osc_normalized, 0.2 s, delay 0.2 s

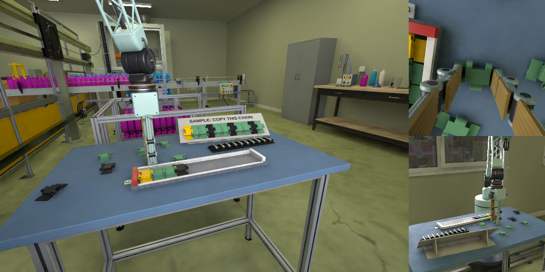R 558 -310 31, 0 0 -100, 100 8 0, 52. Camera -152 -304 324, 91 -29 -31, -31 -95 -3

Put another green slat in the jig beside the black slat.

[0.000, 0.000, 0.000, 0.000, 0.000, 0.000, 0.41]
